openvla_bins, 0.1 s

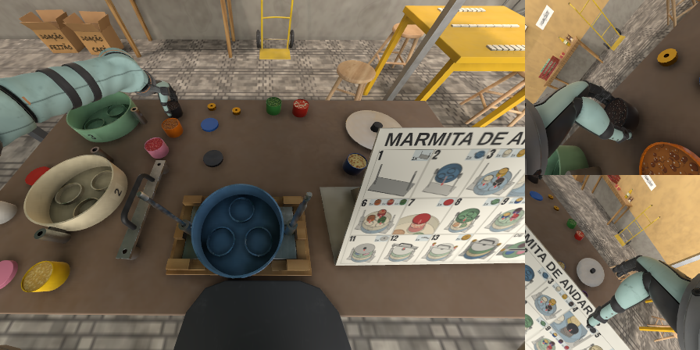R 410 -105 176, 0 51 86, -17 -85 51, 81, tips 13 -10 103, 18 89 104, 3 90 105. L -315 -237 609, 0 51 86, 0 86 -51, 58, tips 13 -5 105, 17 -75 106, 3 -77 105. Base. Head 0 43. Camera 436, 0 -51 -86

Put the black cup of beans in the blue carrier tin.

128 128 128 128 128 128 255 128 128 128 128 128 128 128 128 128 128 128 128 128 128 128 205 128 128 128 128 128 128 128 128 128 128 128 128 128 128
